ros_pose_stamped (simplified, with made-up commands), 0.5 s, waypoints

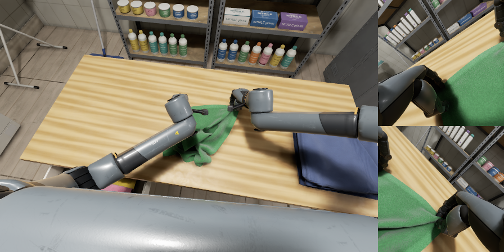R 570 -156 827, -1 0 -100, 98 18 -1, 1, tips 17 41 121, 25 59 125, 6 59 124, -13 53 121. L 534 65 818, 1 0 -100, -99 -16 -1, 33, tips 17 -23 123, 26 -72 125, 6 -73 124, -15 -70 121. Base. Head 5 62. Camera 114 6 1482, 47 4 -88, 9 -100 0
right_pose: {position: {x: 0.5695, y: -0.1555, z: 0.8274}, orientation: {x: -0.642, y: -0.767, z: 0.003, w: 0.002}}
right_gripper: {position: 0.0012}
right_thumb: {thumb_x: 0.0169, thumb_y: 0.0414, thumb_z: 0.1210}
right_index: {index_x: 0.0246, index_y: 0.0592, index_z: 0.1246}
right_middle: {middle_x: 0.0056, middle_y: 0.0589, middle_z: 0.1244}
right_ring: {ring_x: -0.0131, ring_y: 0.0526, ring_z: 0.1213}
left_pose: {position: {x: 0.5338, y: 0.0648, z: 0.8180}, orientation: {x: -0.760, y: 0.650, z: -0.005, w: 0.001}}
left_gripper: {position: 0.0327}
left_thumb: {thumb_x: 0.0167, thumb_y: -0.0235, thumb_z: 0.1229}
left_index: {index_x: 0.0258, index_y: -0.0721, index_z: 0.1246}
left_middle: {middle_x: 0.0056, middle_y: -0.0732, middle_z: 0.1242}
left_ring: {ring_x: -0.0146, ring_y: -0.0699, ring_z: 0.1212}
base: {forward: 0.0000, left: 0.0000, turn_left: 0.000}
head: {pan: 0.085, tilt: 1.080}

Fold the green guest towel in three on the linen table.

right_pose: {position: {x: 0.5705, y: -0.1555, z: 0.8275}, orientation: {x: -0.642, y: -0.767, z: 0.003, w: 0.003}}
right_gripper: {position: 0.0000}
right_thumb: {thumb_x: 0.0199, thumb_y: 0.0619, thumb_z: 0.1116}
right_index: {index_x: 0.0237, index_y: 0.0418, index_z: 0.1176}
right_middle: {middle_x: 0.0056, middle_y: 0.0503, middle_z: 0.1204}
right_ring: {ring_x: -0.0131, ring_y: 0.0525, ring_z: 0.1213}
left_pose: {position: {x: 0.5290, y: 0.0646, z: 0.8131}, orientation: {x: -0.760, y: 0.650, z: -0.001, w: 0.000}}
left_gripper: {position: 0.0000}
left_thumb: {thumb_x: 0.0198, thumb_y: -0.0525, thumb_z: 0.1149}
left_index: {index_x: 0.0241, index_y: -0.0534, index_z: 0.1198}
left_middle: {middle_x: 0.0056, middle_y: -0.0607, middle_z: 0.1214}
left_ring: {ring_x: -0.0144, ring_y: -0.0623, ring_z: 0.1212}
base: {forward: 0.0001, left: 0.0000, turn_left: 0.000}
head: {pan: 0.083, tilt: 1.079}
